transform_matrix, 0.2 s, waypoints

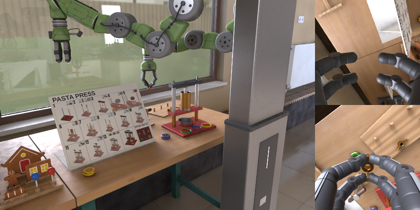R 617 -17 192, -1 0 -100, -49 -87 0, 0, tips 19 -6 146, 18 8 146, -18 7 146, -18 -8 146. L 532 510 383, -1 2 -100, -91 42 1, 29, tips 19 23 131, 18 -23 131, -18 -23 131, -18 23 130. Base. Camera -600 879 509, 75 -59 -28, -62 -78 -2
right matrix: 0.869 -0.494 -0.006 0.617 -0.494 -0.869 -0.001 -0.017 -0.005 0.004 -1.000 0.192; gripper: 0.000; thumb: 0.019 -0.006 0.146; index: 0.018 0.008 0.146; middle: -0.018 0.007 0.146; ring: -0.018 -0.008 0.146
left matrix: -0.424 -0.906 -0.006 0.532 -0.905 0.424 0.017 0.510 -0.013 0.012 -1.000 0.383; gripper: 0.029; thumb: 0.019 0.023 0.131; index: 0.018 -0.023 0.131; middle: -0.018 -0.023 0.131; ring: -0.018 0.023 0.130
base: 0.000 0.000 0.000

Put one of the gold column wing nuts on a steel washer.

right matrix: 0.867 -0.499 -0.006 0.617 -0.499 -0.867 0.002 -0.017 -0.006 0.002 -1.000 0.192; thumb: 0.018 0.015 0.133; index: 0.018 -0.023 0.127; middle: -0.018 -0.022 0.127; ring: -0.018 0.021 0.128
left matrix: -0.424 -0.906 -0.006 0.533 -0.905 0.424 0.016 0.510 -0.012 0.012 -1.000 0.383; gripper: 0.030; middle: -0.018 -0.022 0.131
base: -0.001 0.000 0.000
